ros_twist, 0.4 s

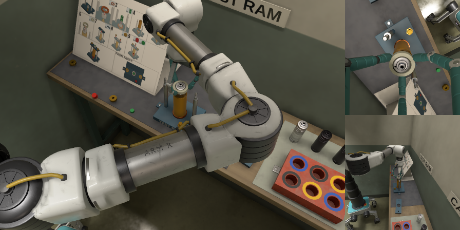R 546 -321 169, 0 1 -100, -25 97 1, 44, tips 0 -29 198, 24 14 199, -25 14 199. Base. Camera -74 -487 938, 54 17 -82, 29 -96 0

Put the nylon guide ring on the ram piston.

twist: {linear: {x: -0.002, y: 0.001, z: -0.043}, angular: {x: 0.00, y: 0.00, z: 0.00}}
gripper: {position: 0.030}
thumb: {thumb_x: 0.000, thumb_y: 0.000, thumb_z: 0.000}
index: {index_x: 0.000, index_y: 0.000, index_z: 0.000}
middle: {middle_x: 0.000, middle_y: 0.000, middle_z: 0.000}
cmd_vel: {linear: {x: 0.000, y: 0.000}, angular: {z: 0.000}}
